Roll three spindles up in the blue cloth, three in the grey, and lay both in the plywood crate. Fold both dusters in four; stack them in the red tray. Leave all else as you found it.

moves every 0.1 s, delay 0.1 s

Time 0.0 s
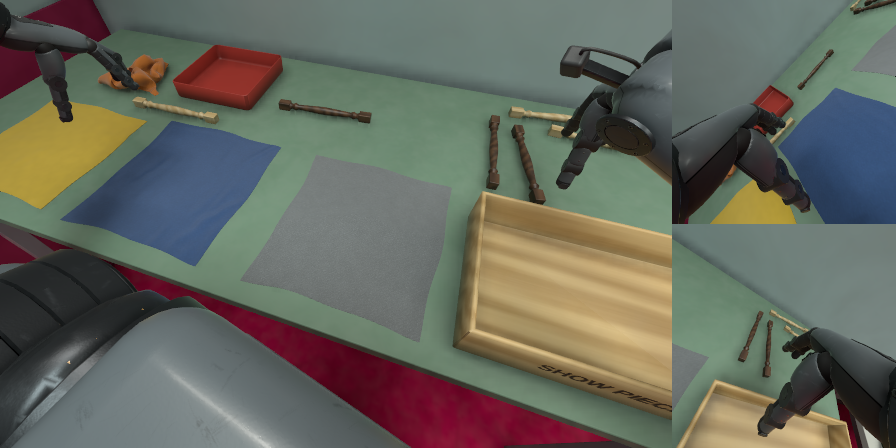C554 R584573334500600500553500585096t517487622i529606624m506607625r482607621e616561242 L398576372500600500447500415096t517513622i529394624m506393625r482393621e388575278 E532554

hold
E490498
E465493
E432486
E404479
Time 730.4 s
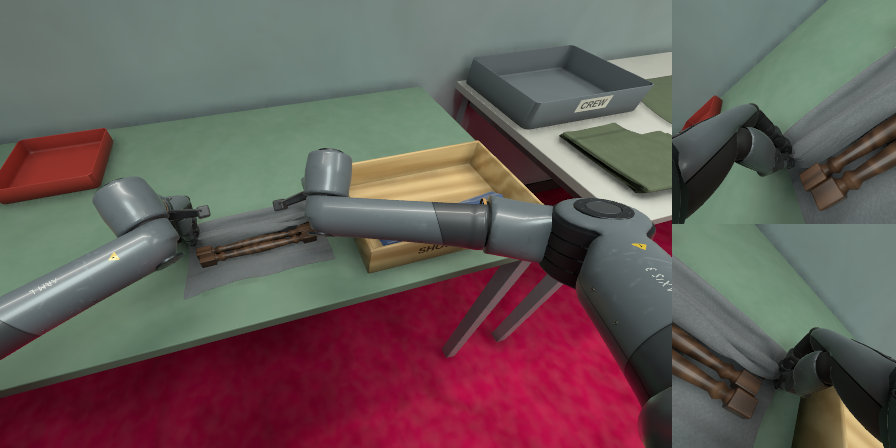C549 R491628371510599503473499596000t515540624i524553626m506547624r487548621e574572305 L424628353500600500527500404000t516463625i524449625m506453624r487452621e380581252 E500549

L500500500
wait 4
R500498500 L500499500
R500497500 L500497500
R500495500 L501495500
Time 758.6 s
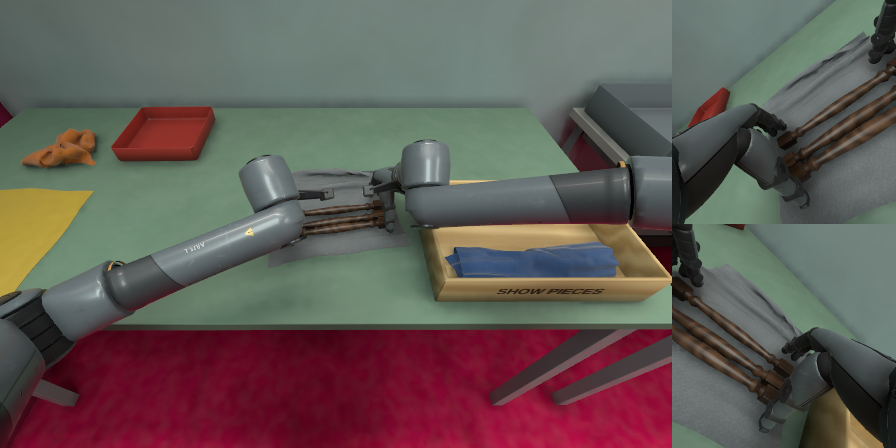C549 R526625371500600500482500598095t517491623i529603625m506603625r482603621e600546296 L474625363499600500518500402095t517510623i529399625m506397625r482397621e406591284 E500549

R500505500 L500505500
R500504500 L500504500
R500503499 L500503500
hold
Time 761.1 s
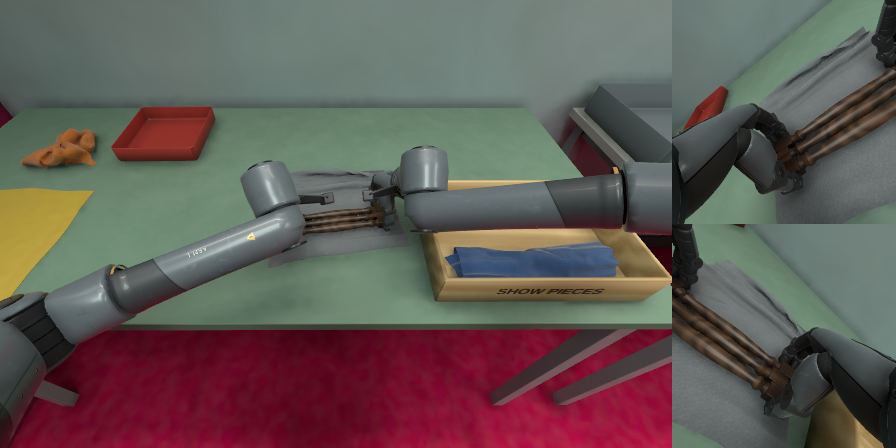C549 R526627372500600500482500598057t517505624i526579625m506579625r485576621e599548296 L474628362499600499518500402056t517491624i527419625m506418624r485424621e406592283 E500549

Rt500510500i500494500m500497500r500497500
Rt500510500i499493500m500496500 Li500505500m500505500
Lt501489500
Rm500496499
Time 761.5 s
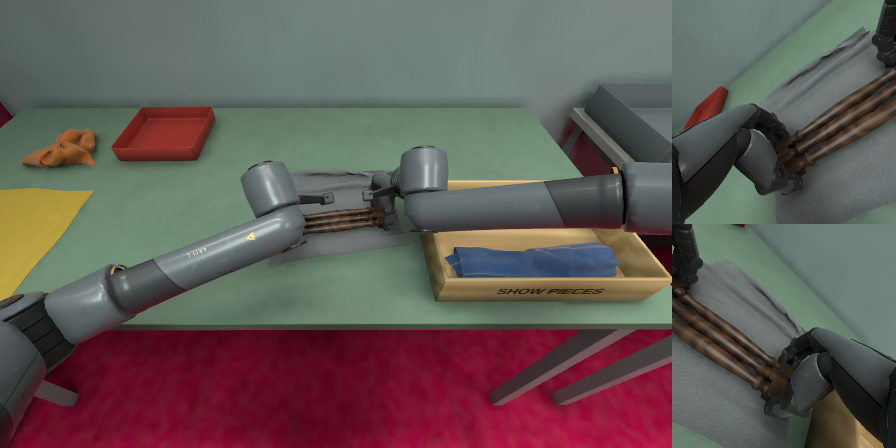C549 R526627372500600500482500598056t517506624i526579625m506579625r485573621e599548296 L474628362499600500518500402056t517491623i527419625m506418625r485424621e406592283 E500549

hold
hold
Rt501510500
hold
hold
hold
hold
hold
Rt500510500
hold
hold
hold
Lt502489500
hold
hold
hold
hold
hold
hold
hold
hold
hold
Ri500493499
hold
hold
hold
Ri500494499
hold
Lt501489499
hold
hold
hold
hold
hold
Lm500505499
hold
hold
hold
hold
hold
hold
hold
Lt501489500
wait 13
R500499500
R500498500 L500499500
R500497500 L500498500
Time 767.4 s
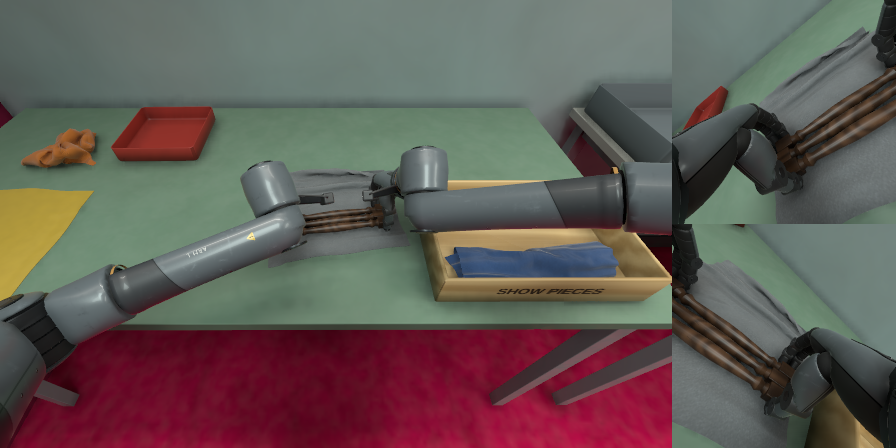C549 R526627372500600500482500598056t517506624i526578625m506578625r485572621e599548296 L474628362499600500518500402056t517492624i527419625m506419625r485424621e406592283 E500549

R499497500 L500496500
R499497501 L499496501
R499497502t501510500 L499497503
R499498505 L499498505
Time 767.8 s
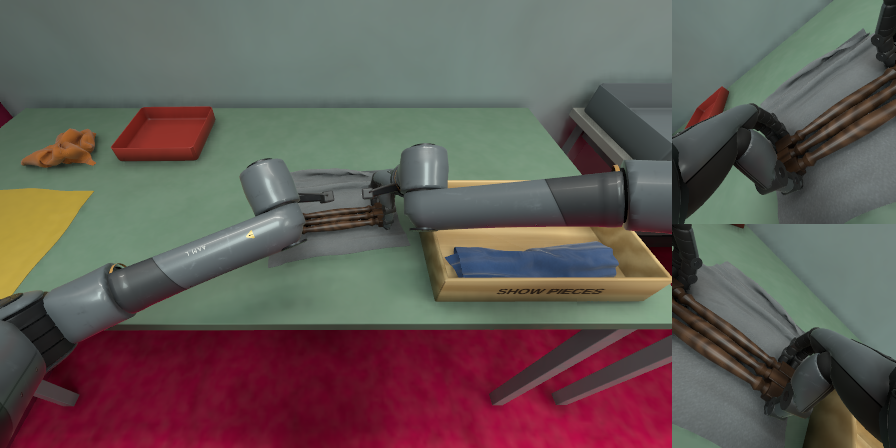C549 R526626372500600500482500598056t517506624i526578625m506578625r485572621e599547296 L474627363499600500518500402056t517491624i527419625m506419625r485424621e406591284 E500549

R498499507 L499498507
R498499508m500497500 L498499508
R498499508 L498500509
R498499509 L498500509
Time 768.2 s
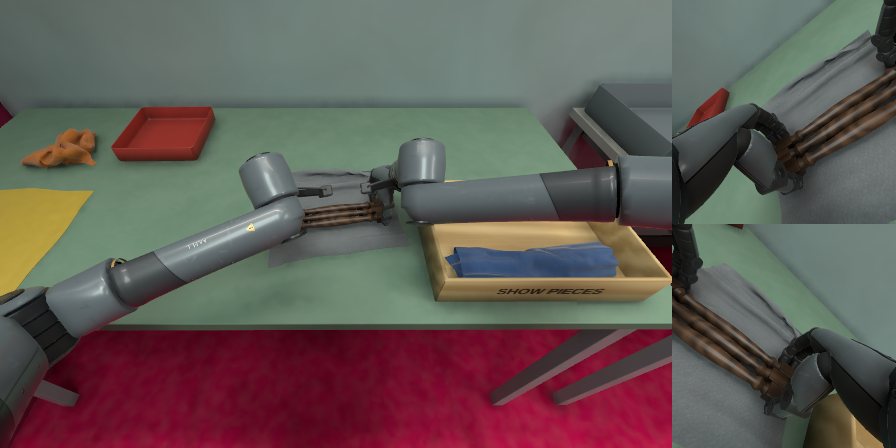C549 R525626375500600500482500598056t517506624i526578625m506578625r485572621e598547297 L474626366499600499518500402056t517491624i527419625m506419625r485424621e407591285 E500549

R498500508 L498499509
R498500507 L498500507
R498501506 L498501505
R499501504e497498503 L499502504
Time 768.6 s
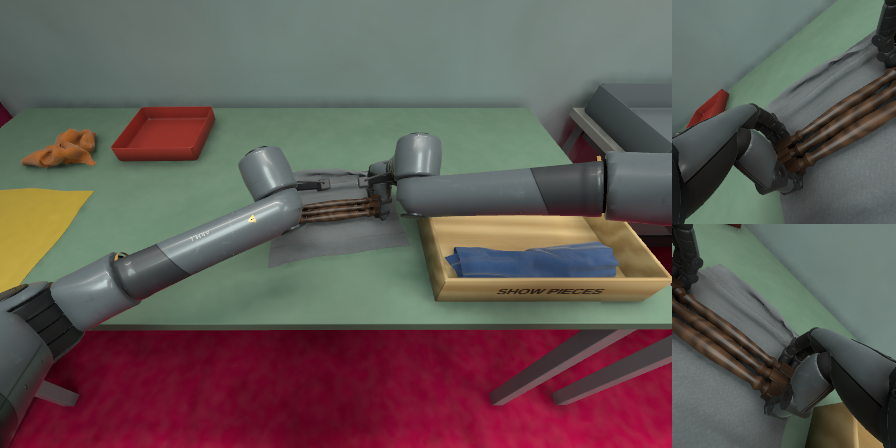C549 R525626378500600500482500598056t517506624i526579625m506579625r485572621e595548299 L473626369499600499518500402056t517491624i527419625m506419625r485424621e408590286 E500549

R500502502 L500502502
R500502501 L500502500
R500503499 L500502500
L500501500
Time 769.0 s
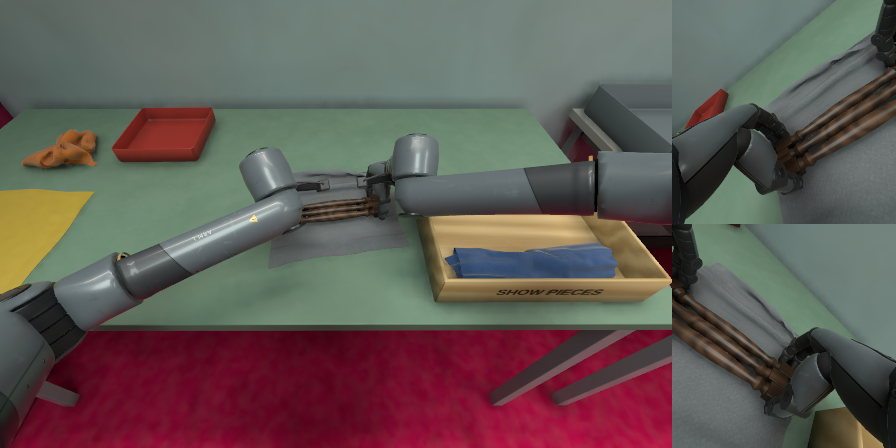C549 R524627380500600500482500598056t517506624i526579625m506579625r485572621e594548300 L472628370499600499518500402056t517491624i527419625m506419625r485424621e408590286 E500549

L500501500
Lt502489499
hold
hold
Lt502489500
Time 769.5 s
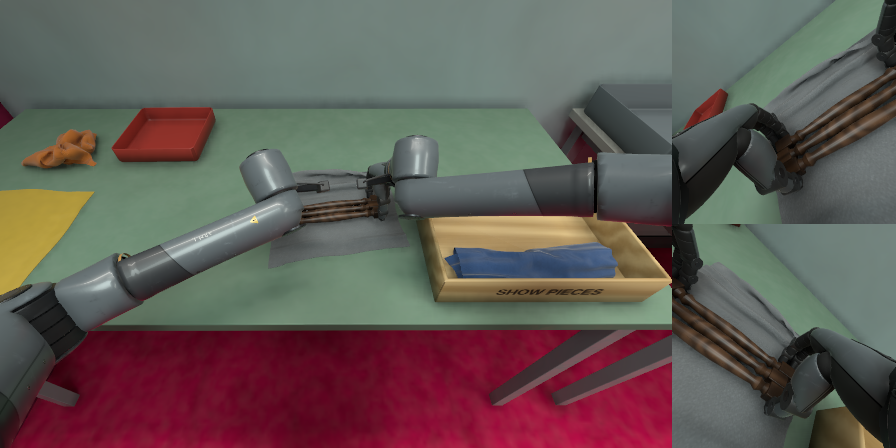C549 R524628380500600500482500598056t517506624i526579625m506579625r485572621e594548300 L472628371499600500518500402056t517492624i527419625m506419625r485424621e408590286 E500549

hold
hold
R499500500
hold
hold
hold
hold
hold
hold
Rm500496499
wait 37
Rt501508500i500495500m500497500 Lt501491500i500504500m500503500
Rt500503500i500498500m500499500 Lt500497500i500501500m500501500
Rt500499500i500501500m500501500r500501500 Lt500501500i500499500m500499500r500499500
Rt500499500i500501500m500501500r500502500 Lt500501500i500499500m500499500r500498500
Rt500498500i500502500m500502500r500503500 Lt500502500i500498500m500498500r500497500
Rt500498500i500502500m500503500r500503500 Lt501502500i500497500m500497500r500497500
Rt500495500i501507500m500507500r499507500 Lt501505500i501493500m500493500r499493500
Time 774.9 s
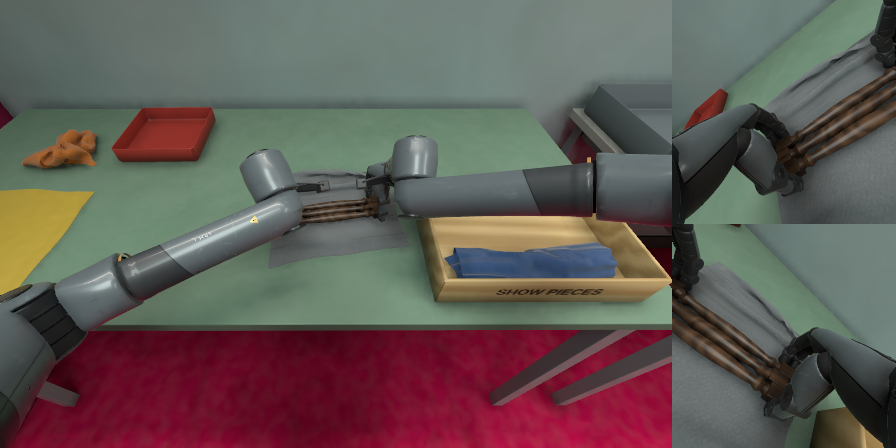C549 R524628379500600500482500598060t516504624i527580625m506580625r485574621e594549300 L472628371499600500518500402060t517494624i527418625m506417625r485423621e408590286 E500549

Ri501509500m500509500r499511500 Lt500504500i501493500r499488500
Rt500499500r499513500 Lt500501500
Rt501502500
Rt501504500
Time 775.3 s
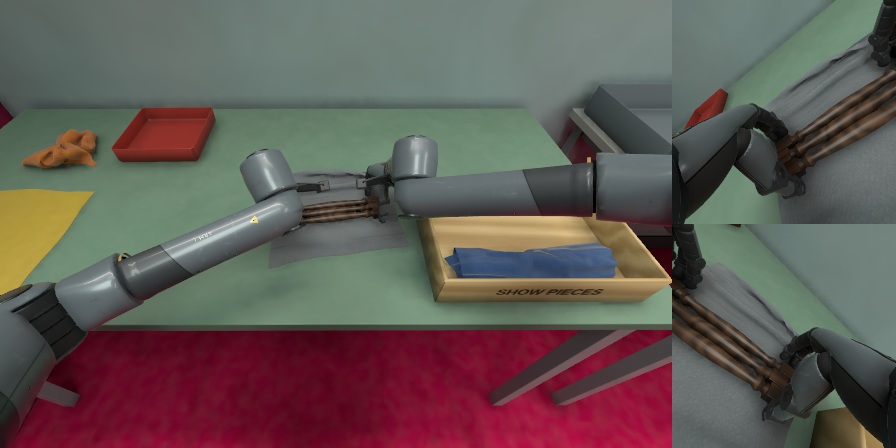C549 R524628379500600500482500598073t516500624i527589625m506589625r484586621e594549300 L472628371499600500518500402071t517498624i527410625m506410625r484411621e408590286 E500549

hold
hold
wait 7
R500496500 L500496500
R500492500 L500492500
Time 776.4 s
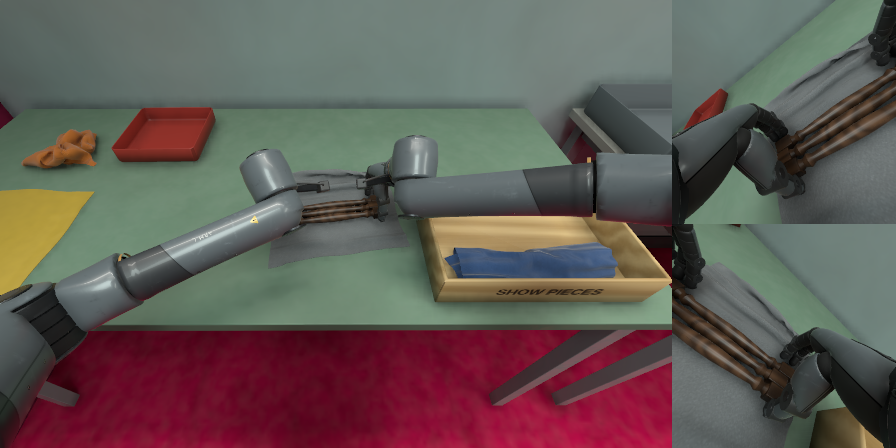C549 R524628379500600500482500598070t517503624i527590625m506590625r484590621e594549300 L472628371499600499518500402070t517497624i528410625m506410625r484410621e408590286 E500549

R500488500 L500488499
R500486500 L500487499
R500486500 L500486500
R501488499 L500487500
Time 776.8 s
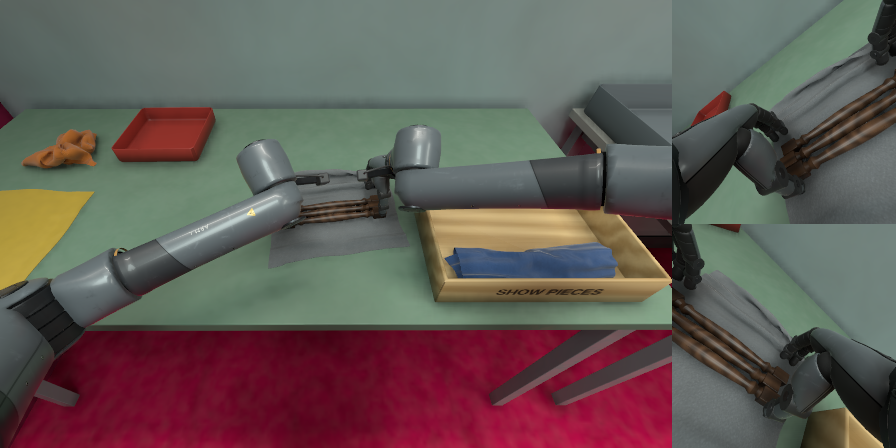C549 R524622380500600500482500598070t517503624i527590625m506590625r484590621e595546300 L472623370499600500518500402070t517497624i528410625m506410625r484410621e408589287 E500549

R500492500 L500492500e497495503
R500497500 L500497500
hold
hold
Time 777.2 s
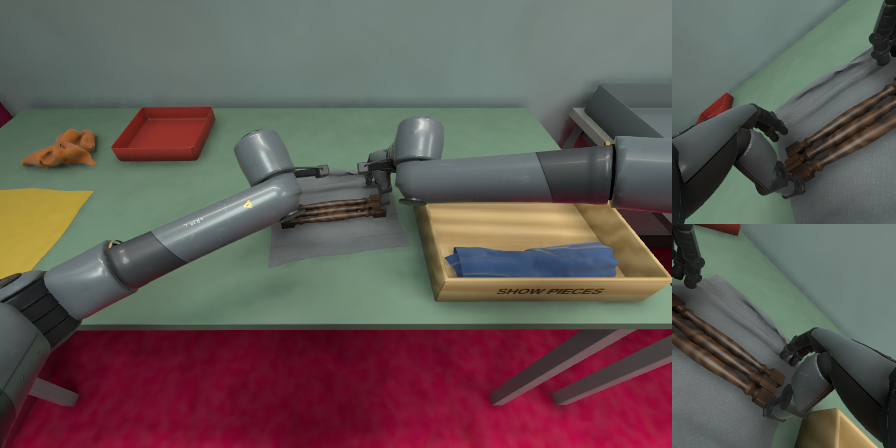C549 R524619379500600500482500598070t517503624i527590625m506590625r484590621e595544299 L472620370499600500518500402070t517497624i528410625m506410625r484410621e407587288 E500549

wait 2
R500500498500499500500t500504500i500496500m500495500r500495500 L500500498500502500500t499494500i500505500m500505500r500505500
R501500496500497500500t500510500i499490500m500489500r501490500 L500500496500504499500t499488500i499510500m500511500r501511500
R502499493500494500500t500511500i499489500m500489500r501489500e505494496 L500499492500507499500t500489500i499511500m500511500r501511500
R503499489500491500500i500496500m500495500r500495500 L499498488500510500500t500497500i500501500m500501500r500505500
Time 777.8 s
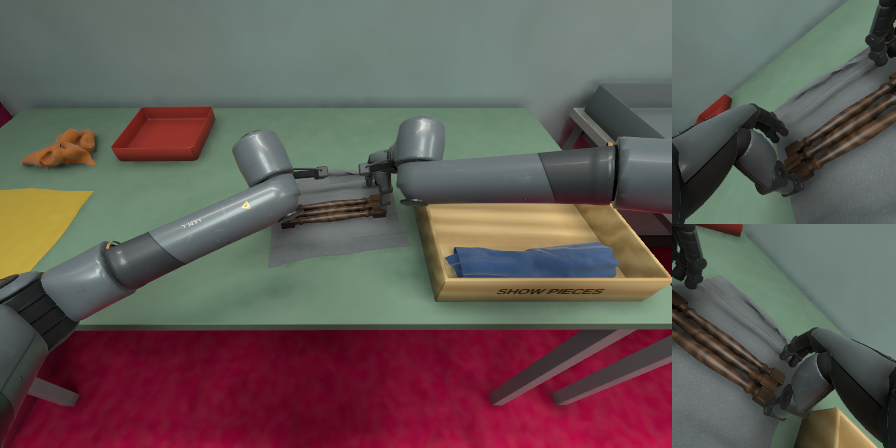C549 R524619379500600500480500598061t517508624i527585625m506585625r484585621e596544298 L473620370500600499515500401060t517491624i527415625m506415625r484415621e407587287 E500549

R503498486500488500500t500502500i500497500m500498500r500497500 L500498485501513500500i500501500m500502500r500501500
R504499485500487500500t500498500i500499500 L500499483501514500500i500501500r500501500
R504499485500487500500t500502499i500496499m500497499 L500499482500514499500t500496499i500505499m500504499
R504500484500486500500t500501500i500499500m500499500 L500499483499515499500t500498500i500502500m500502500
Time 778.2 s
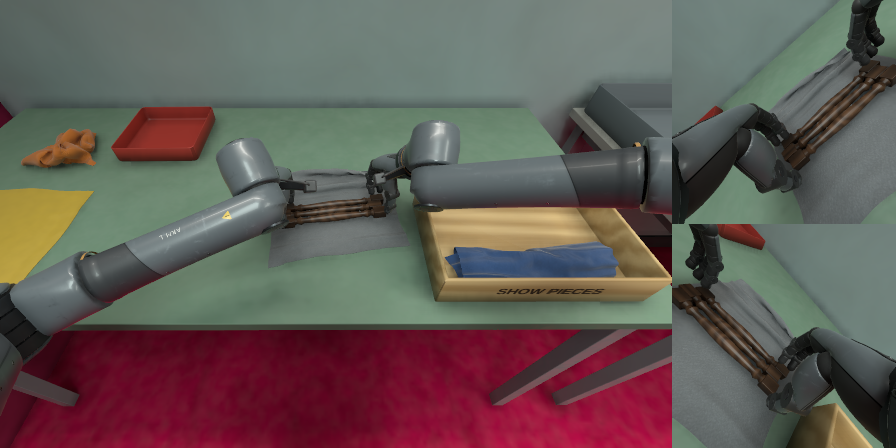C549 R526619373500600500464500593049t517514624i526579625m506579625r485579621e600541295 L472619364500600501497501400052t516488624i527419625m506420625r485421621e400586283 E500549

R504500484500486500500t500503500i500498500m500499500 L500500484500515500500t500498500i500501500m500501500
R504501485500487501500t499500500i500501500m500501500 L500501483500514500500t500499500
R504501485500487501500 L500501483500515500500
R504502485500486500500i500501500 L499502483500515500500
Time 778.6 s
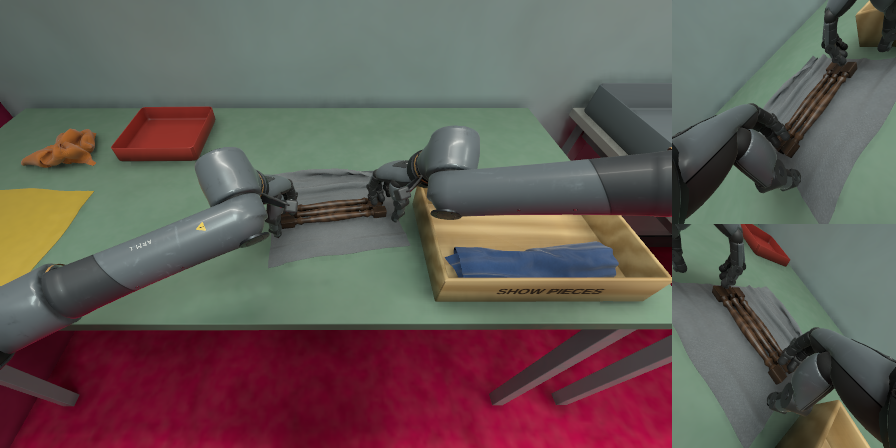C549 R527619366500600501445499584045t517516624i526577625m506577625r485578621e605539291 L473619356500600500475500403047t517485623i526422625m506422625r485421621e394585277 E500549

R503503485499486500500 L499502483500514500500
R503503485499487500500e502489495 L500503484499514499500e488489490
R503502486500488500500e501489496 L500502486499513499500
R503502489500490500500 L500502487500511500500
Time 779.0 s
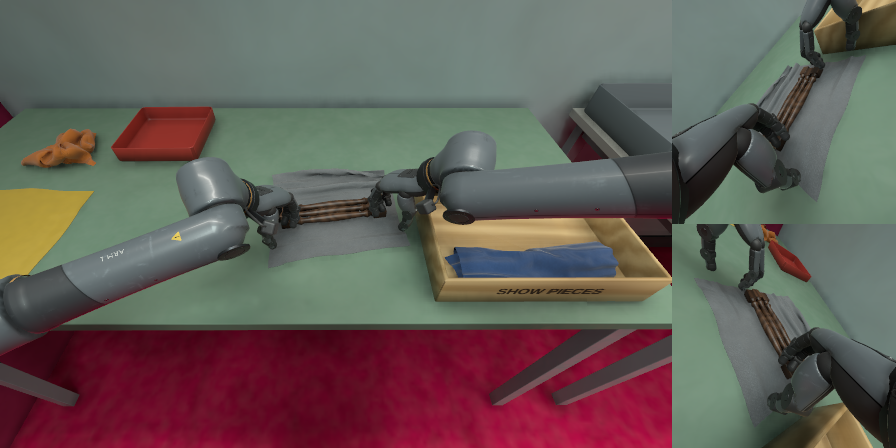C549 R529620360500600500429499571047t516515624i526578625m506578625r485578621e607536288 L472621349500600500454500411046t517484623i526422625m506422625r485421621e389581272 E500549

R502502492500493500500 L500502491500508500500
R501501495499496500500 L500501495499505500500
L500500498
L500500499500501500500
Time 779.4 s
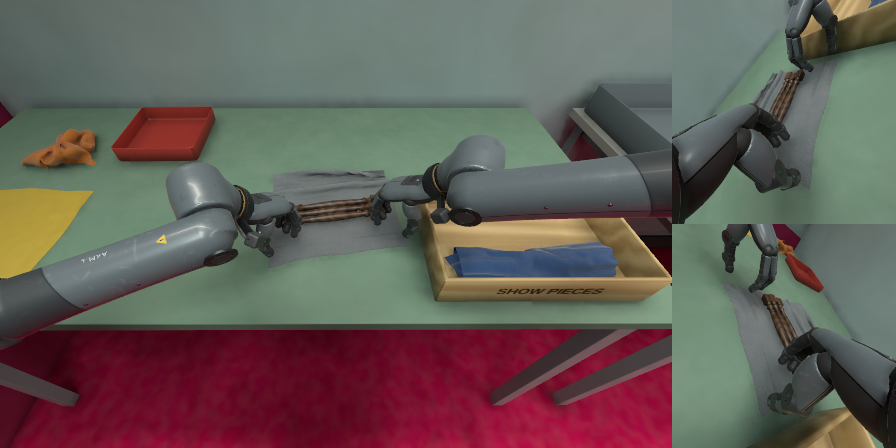C549 R530621356499600500422499562047t516515624i526578625m506578625r485578621e608533287 L472621345500600500443500418046t517484623i526422625m506422625r485421621e386579270 E500549

hold
hold
R500500499
R501501499501499500500
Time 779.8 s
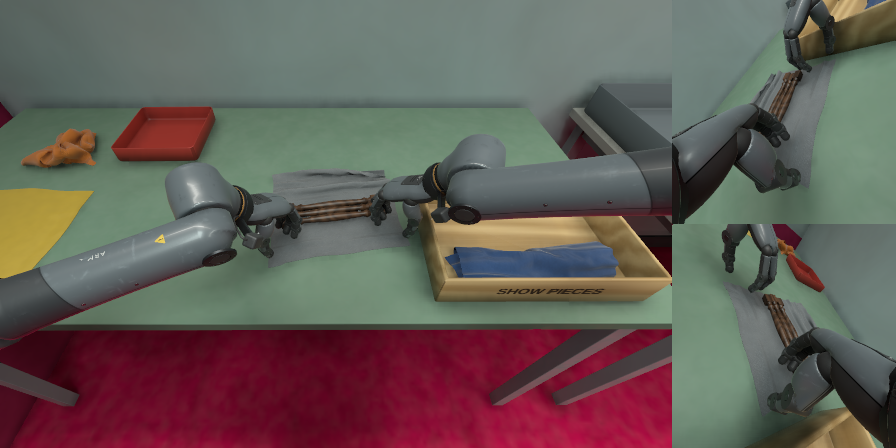C549 R530621356500600500422500562047t516515624i526578625m506578625r485578621e607533287 L472621344500600500442500418046t517484623i526422625m506422625r485421621e386579270 E500549

R501502500 L500502500
R501503500500498500500 L500504500
R502505500 L499505500500499500500
R502505501500498499500 L499505500
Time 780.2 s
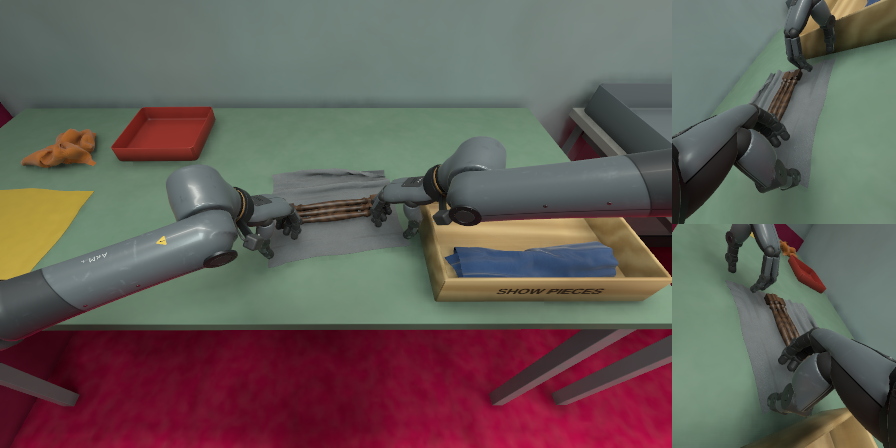C549 R530622356500600501420499560047t516515624i526578625m506578625r485578621e607533287 L472622345500600500442500418046t517484623i526422625m506422625r485421621e386579269 E500549

R502505500500497499500 L499506499
R501505500 L500506499
R501505500500499500500 L500505500
R501505500500499500500 L500505500
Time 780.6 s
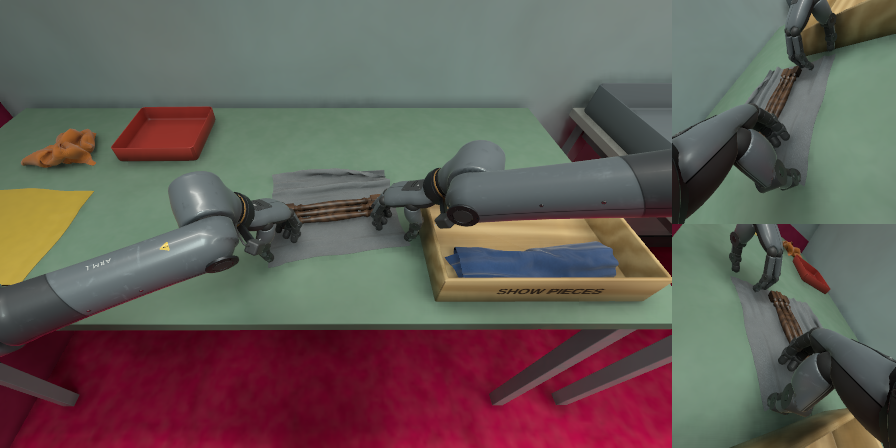C549 R531625356501600500418500558047t516515624i526578625m506578625r485578621e607534287 L472625344500600500443500418046t517484623i526422625m506422625r485421621e386580269 E500549

R501505500 L500505500
R500505500 L500505500
R500505500 L499504500
R500504500 L499504500
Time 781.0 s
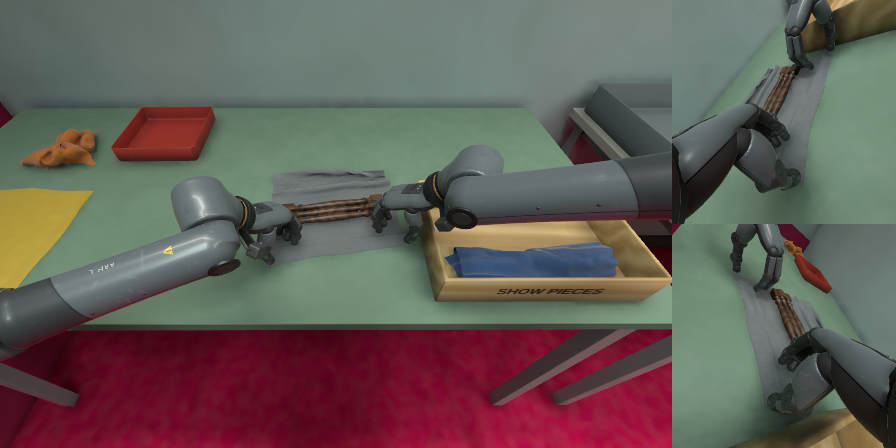C549 R531627356500600500418500557047t516515624i526578625m506578625r485578621e607535288 L472627344501600500443500418046t517484623i526422625m506422625r485421621e386581268 E500549

R500502500 L500503500
R500501500
hold
hold
R500500500
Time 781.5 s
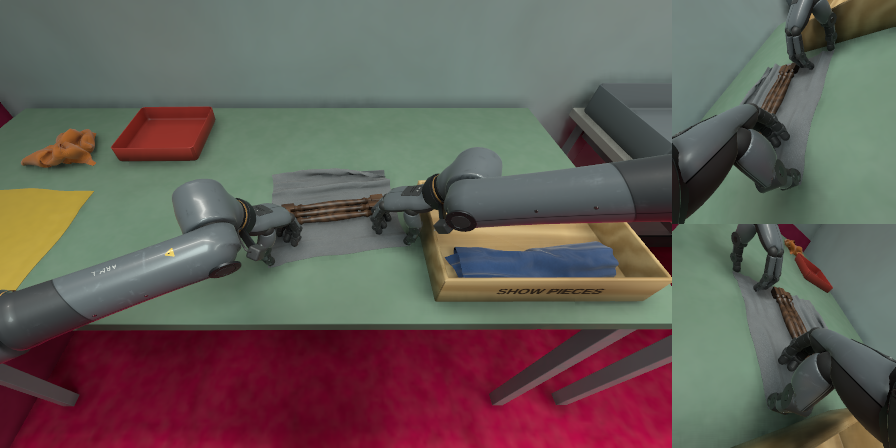C549 R531628356500600500418500557047t516515624i526578625m506578625r485578621e607536288 L472628344500600500443500418046t517484623i526422625m506422625r485421621e386582268 E500549

R500501500 L500501500
R500503500 L500503500
R500503500 L500504500
R500503500 L500503499
R500504499 L500503499
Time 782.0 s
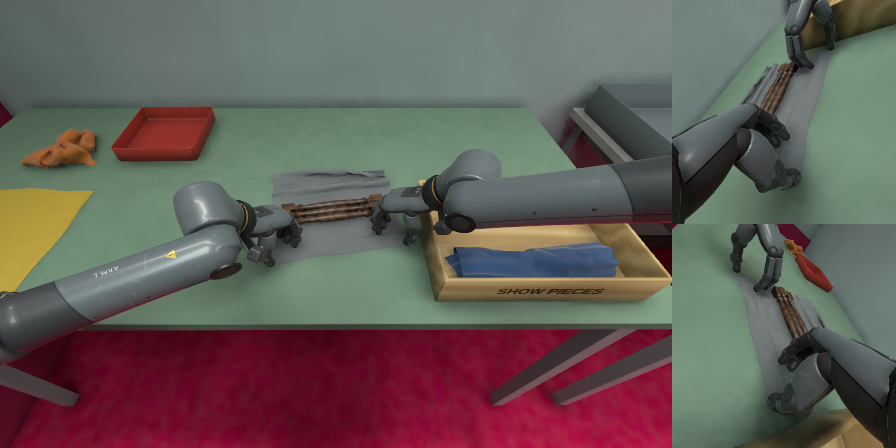C549 R531629356500600501418500557046t516515624i526578625m506578624r485578621e606536289 L472629345500600500443500418046t517484623i526422625m506422625r485421621e387582268 E500549

L500504500m500499500
Rt501501500
hold
hold
R501504500t501501500
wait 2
Lt500500501m500498501
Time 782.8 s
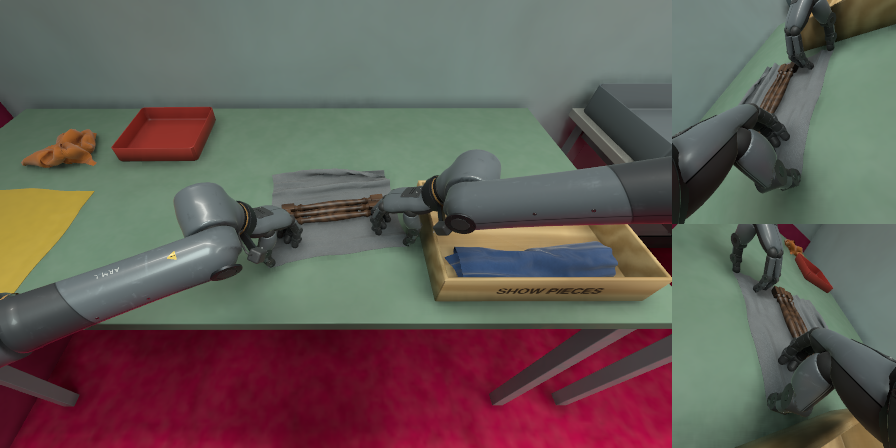C549 R531629357500600501418500557046t517515623i526578625m506578624r485578621e606537289 L472629345501600500443501418046t517484624i526422625m506422624r485421621e387582268 E500549

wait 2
Rt500505500i500495500m500495500r500495500 Lt500495500i500505500m500505500r500505500
hold
R500504500t500505500m500495500r501494500 Lt500494500i500505500m500505500r501506500
Rt500504500i500495500m500495500r501494500 L500504502i500505500m500505500r501506500
R499504501t500504500m500495500r501494500 L501504502t501494500i500505500m500505500r501506500
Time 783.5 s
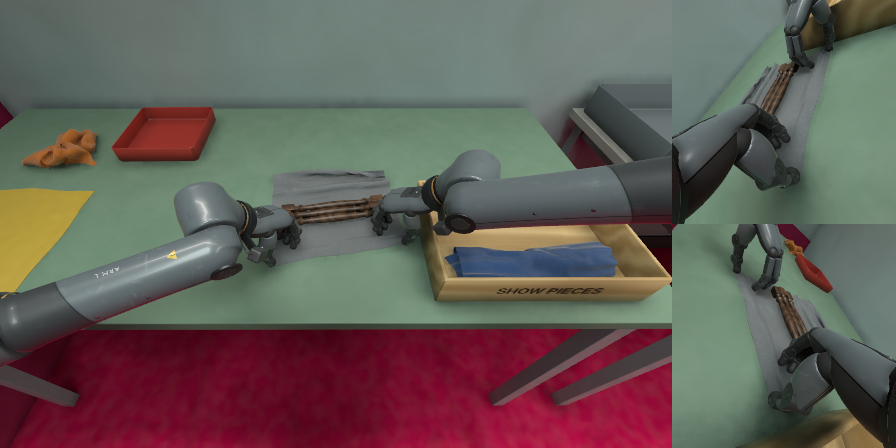C549 R531629357500600501418500557039t516518624i526575625m506573624r485573621e606537289 L472629345500600500443500418039t516482624i526427625m506426625r485427621e387582268 E500549

R499504502t501504500i500495500m500495500r501494500 L501504502t501494499i500505500m500505500r501506500
R499504502t501505500i500495500m500495500r501494500 L501503503t501493499i500505500m500505500r501506500
Ri500495500m500495500r501494499 Lt500494500i500505500m500505500r501506500
R500504501500500500500t500505500i499494500m500495500r501494499 L500504502t500496500i499505500m500505500r501506499
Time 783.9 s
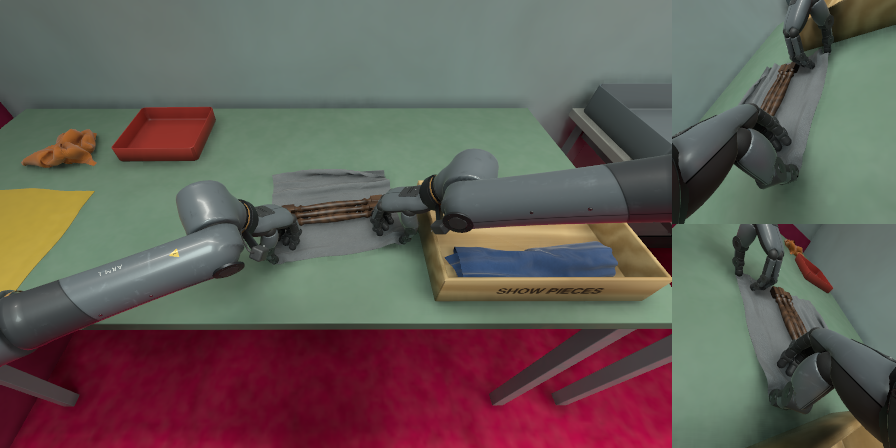C549 R530629357500600501418500557031t517521624i526570625m506567624r486565621e606537290 L473629345500600500443500418028t517477624i525433625m506431625r486434621e387583269 E500549

R500504501t500505500i499494500m500495500r501494500 L500504502500499501500t500496500i499505500m500505500r501506499
R499504502t500505500i499493500m500495500 L500504503t500494500i499506500m500506500r501506500
Rt500505500i499492499m500495500r500495500 L500504503t500494500i499506500m500506500
R500505501t500505500i499492499m500495500r501494500 L500504502t500494500i499506500m500506500r500505500
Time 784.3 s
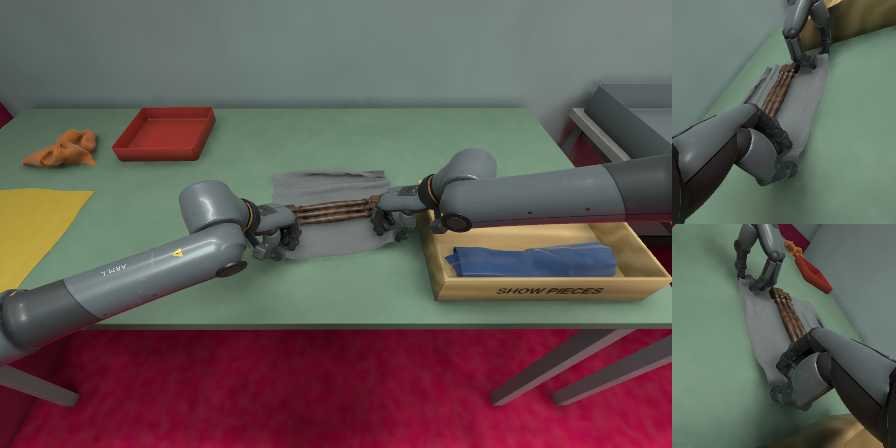C549 R529628358500600501418499557020t517527624i525566625m506561625r486558621e605537290 L473629346500600501443501418018t517472624i525439625m506436625r486442621e388583270 E500549

R500504501t500505500i499492499m500495500 L500504502t500494500i499507500m500506500r501506500
R499504501t500506500i499493500m500495500r500495500 L500504502t500494499i499507499m500506499
R499504502t500506500i499493500m500495500r501494500 L499504502t500494500i499508499m500507499r500506500
Rt500506500i499492499m500495500 L499504502t500495500i499507498m500507499
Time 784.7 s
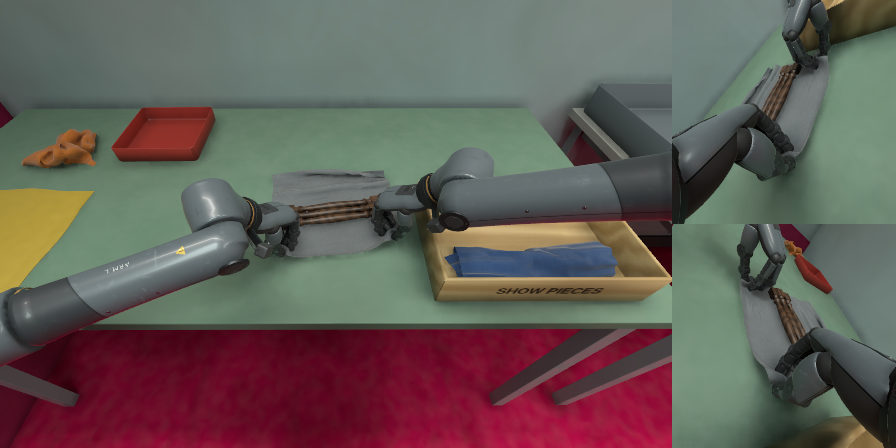C549 R529628358500600501418499557008t517532624i525559625m506555625r487552621e605537291 L474629347500600501443501418005t517465624i524445626m506442625r487448621e389583271 E500549

R501505501t500506500i499492499m500495500 L499504502t500495500m500506500
R500505502t500506500i499492498m500496500 L500504502t500493500m500506500
R500504502t500507499i499493498 Lt500492499m500505499
R500505502 L500505503t501493498m500502499
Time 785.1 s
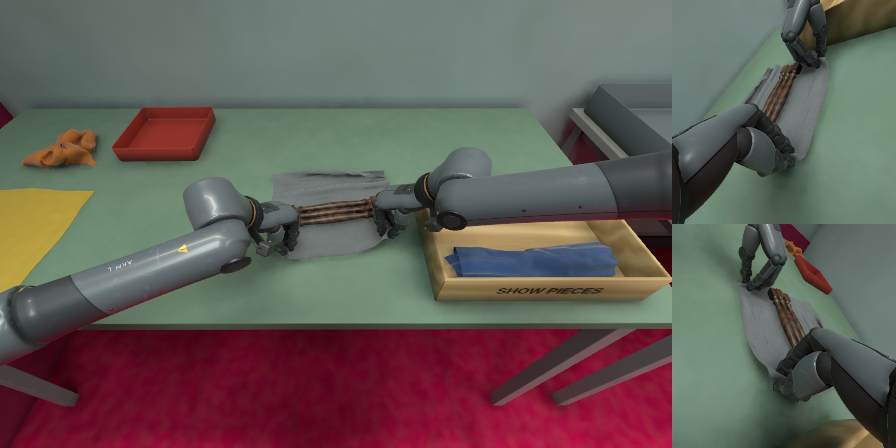C549 R528628359500600501418499557000t516536625i524553626m506550626r487547621e604537291 L474629348500600501443501418000t516463625i524449625m506449625r487452621e389584271 E500549

R499505502t501511497i499494498m500496498 L500505503t502487496i499507498m500504498
R499504502t502515495i499491497m500495497 L500504503t502484495i499509497m500505498
R499504502 L501504504
R498504502
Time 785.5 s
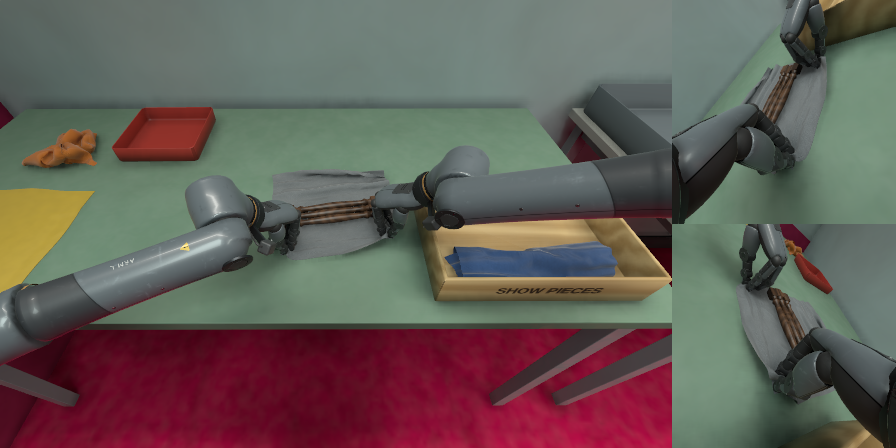C549 R527628359500600501418500557000t516537625i524551625m506550626r487547621e604538292 L475629348500600500443500418000t516463625i524449625m506450625r487452621e390584272 E500549

R498504502 L501504503
hold
hold
hold
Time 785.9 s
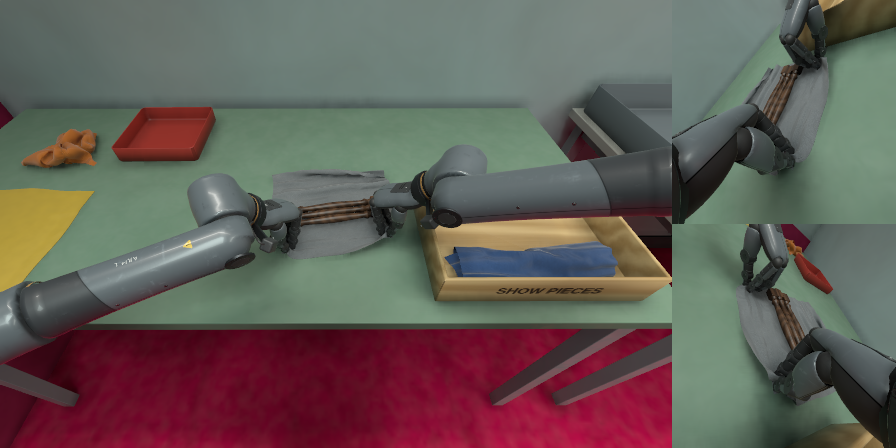C549 R527628360500600501418500557000t516536625i524550625m506549625r487547621e603538292 L475629349500600500443500418000t516463625i524450625m506450625r487452621e390584273 E500549

hold
hold
hold
R500505501
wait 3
R500504501 L500503501
R500503501 L500502502
R500501501 L500500502
R500499501499500501500 L500497502
R500496501 L500495502
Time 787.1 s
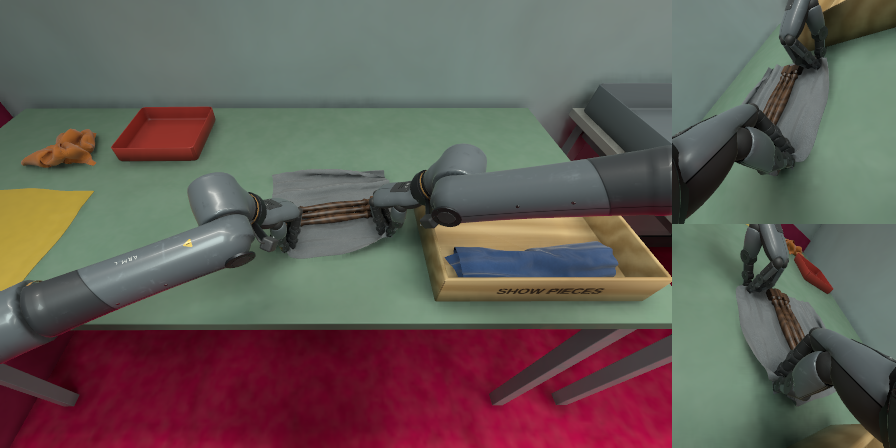C549 R527628359500600500418500557000t516536625i524550625m506549625r487547621e603538292 L475629349500600500443500418000t516463625i524450625m506450625r487452621e390584273 E500549

R500494502500501500500 L500494502
R499494502500502500500 L500494501
R499495502 L500494502499499499500
R499495502500502500500 L500495503499498499500
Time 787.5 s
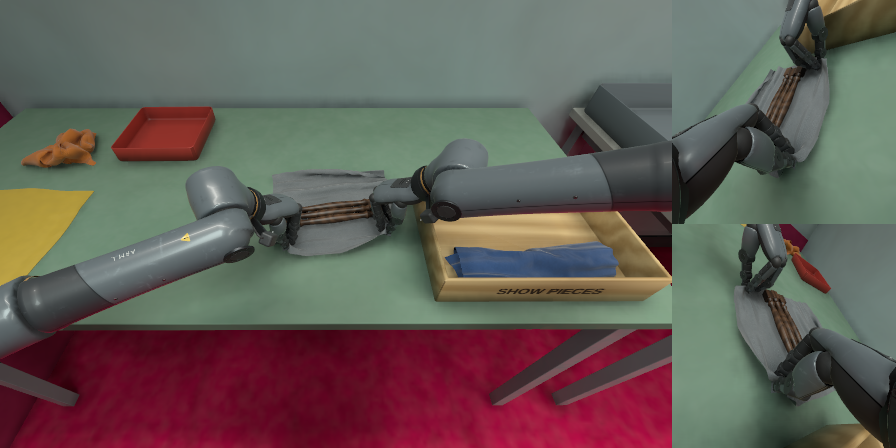C549 R526626360500600500419500558000t516536625i524550625m506549625r487547621e603537292 L475626350500600500443500418000t516463625i524449625m506450625r487452621e390583273 E500549

R499495502500503500500 L500495503500497500500
R499496502500503500500 L499495503500497500500
R500496502500503500500 L500495503500497500500
R499496503500503500500 L500496503500497500500
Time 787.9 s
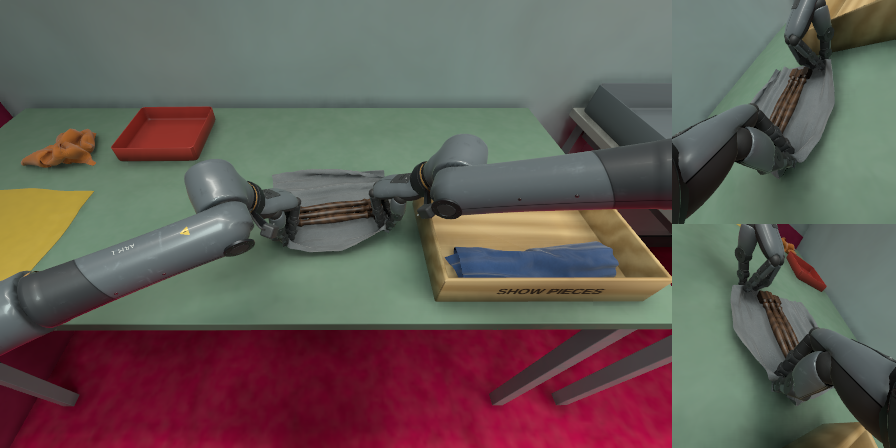C549 R526624361500600500421500562000t516536625i524550625m506549625r487547621e603536292 L475624351501600499447500415000t516463625i524449625m506450625r487452621e391583274 E500549

R499496503500503500500 L499497503500497500500
R499497503500503500500 L499496504501496500500
R499497503500504501500 L499496504501496500500
R500497503501504501500 L499496504500496500500
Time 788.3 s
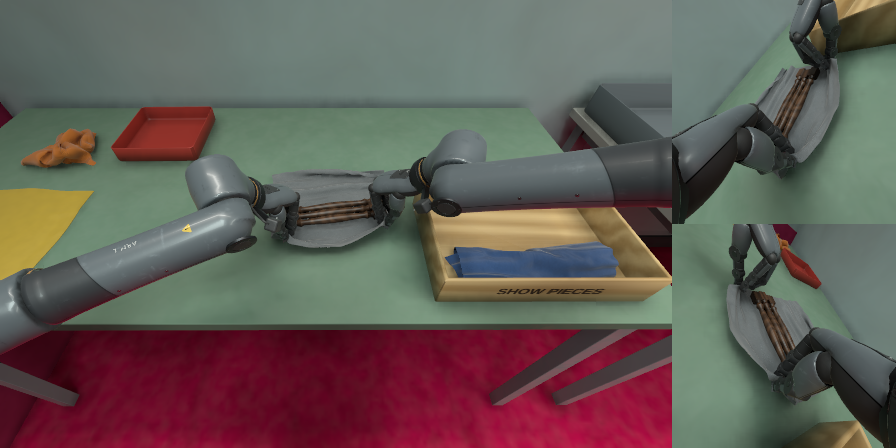C549 R526622362499600500424500565000t516536625i524550625m506549625r487547621e603536292 L475622353501600500452500412000t516463625i524449625m506450625r487452621e391583275 E500549

R500497503501504500500 L500496504500496500500
R499497503501504500500 L500496504501496500500
R499498504501504501500 L499497505501496500500
R499498504500505501500 L499498505501495500500
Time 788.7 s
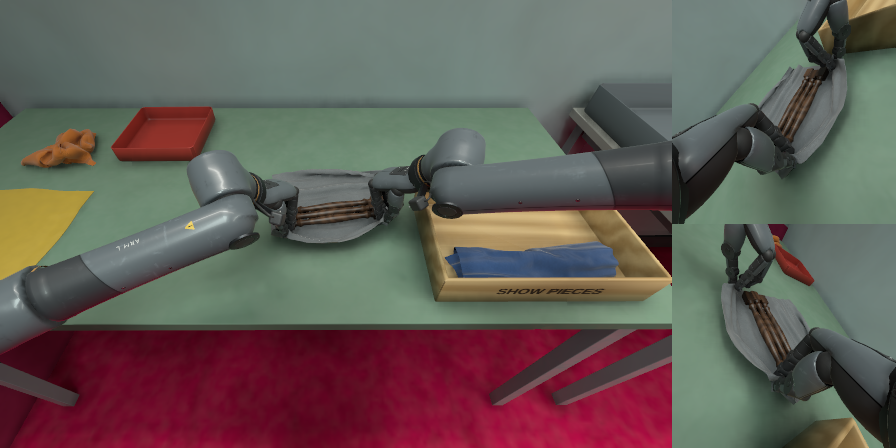C549 R525621364499600501429498570000t516536625i524550625m506549625r487547621e604537291 L474621355501600501457501410000t516463625i524449625m506450625r487452621e392583276 E500549

R499498504500505501500 L499497505501495500500
R499498504501505501500 L499497505501495500500
R500498504501505500500 L499498504501495499500
R500498504501505500500 L499498504501495499500
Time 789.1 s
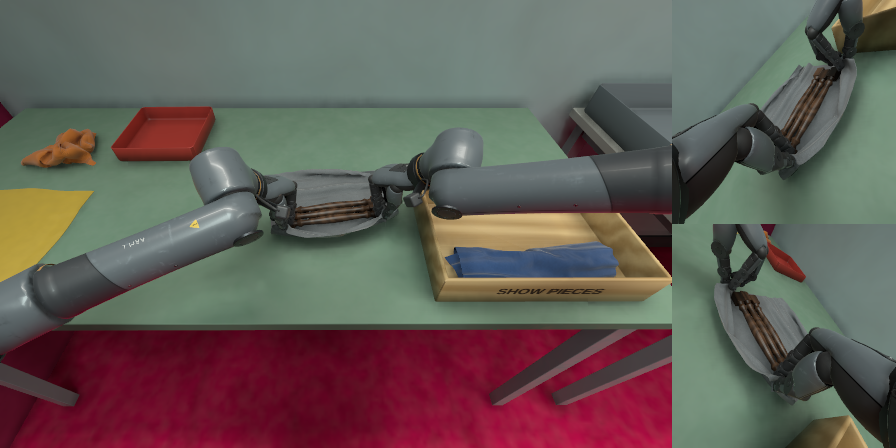C549 R525620366498600502434497575000t516536625i524550625m506549625r487547621e604538291 L474620357501600502464502407000t516463625i524449625m506450625r487452621e393584277 E500549

R499499504501505501500 L499498505501495500500
R499499504501505501500 L499498505502495500500
R499499504501505501500 L499499505502495500500
R499499504501504501500 L499499505501495500500
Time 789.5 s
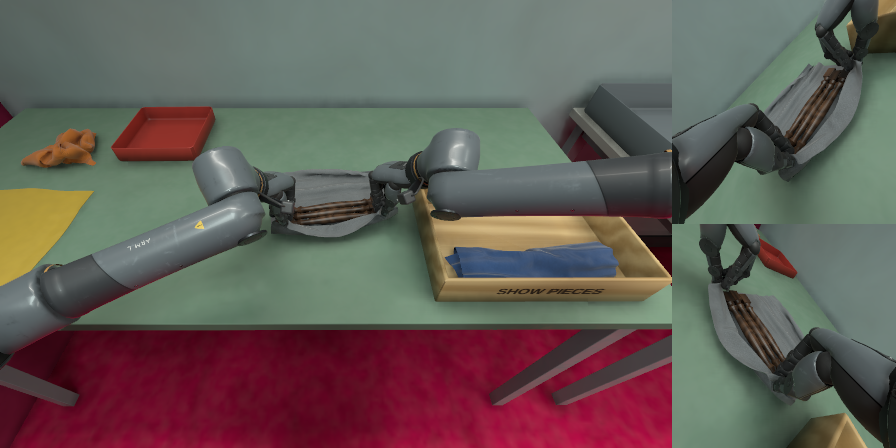C549 R525620368497600503440495580000t516536625i524550625m506549625r487547621e604540291 L474619359502600504471505404000t516463625i524449625m506450625r487452621e395585277 E500549

R500500504501504501500 L499499505501496500500
R500500504502505501500e499502501 L499499505501496500500
R499500504502505500500e498501502 L499500505501495499500
R499499504501504500500e498503502 L499500505501495499500
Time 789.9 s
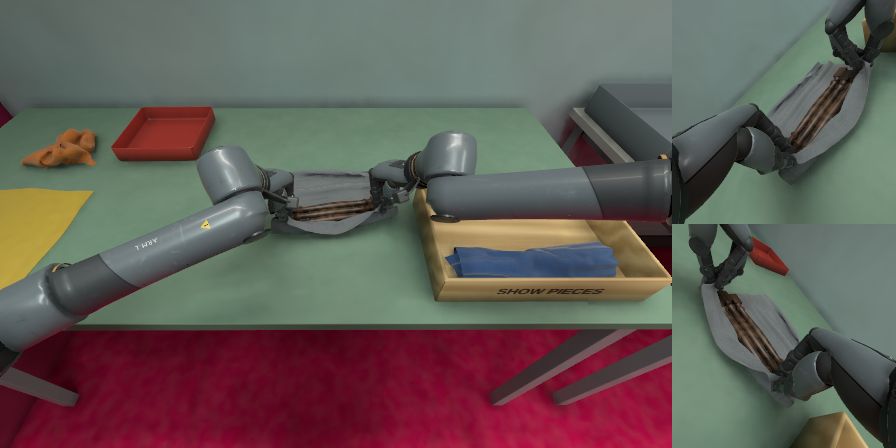C549 R524620370496600506446493584000t516536625i524550625m506549625r487547621e604542292 L473618362502600506478506403000t516463625i524449625m506450625r487452621e396586278 E500549

R499500505501504501500e501506500 L499500505502496500500
R499501504501504501500 L499500505502496500500
R500500504501504501500 L499501505501496500500
R499500504501504501500 L499502505501496500500
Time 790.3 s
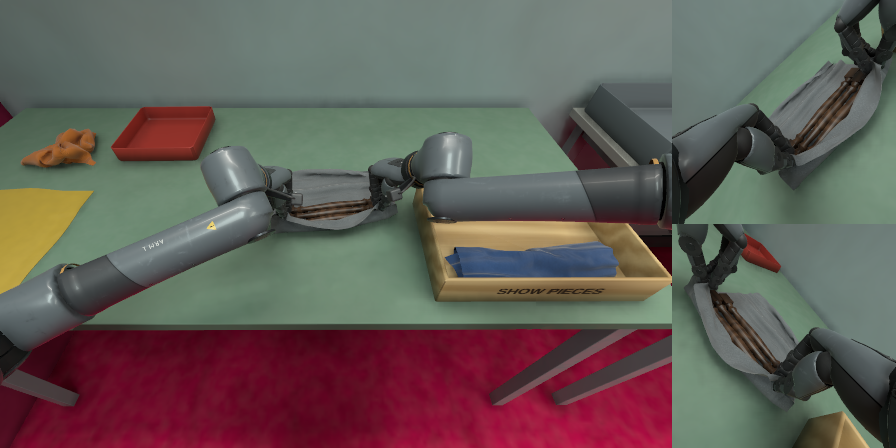C549 R524619372495600507451491587000t516536625i524550625m506549625r487547621e604544292 L473618364502600508485508402000t516463625i524449625m506450625r487452621e397587279 E500549

R499501504501504500500 L499501505502496500500
R499501504501504500500 L499501505501496500500
R499501504502504501500 L499502505501496500500
R499501504502504501500 L500502505501497500500
